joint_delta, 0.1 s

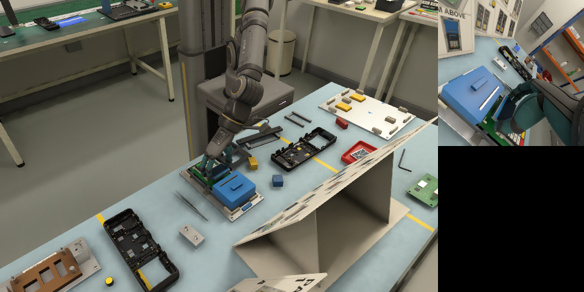R joints 25 24 -21 100 -32 36 71, 376 -384 61, 0 1 -100, 0 -100 -1, 48, tips 13 8 105, 18 68 105, 3 69 105. Torso joints 443. Base. Camera 833 -751 637, -59 48 -64, 64 77 -2

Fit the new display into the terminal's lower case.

R496506496509494488512485t501511499i500493499m500496499 B500500500
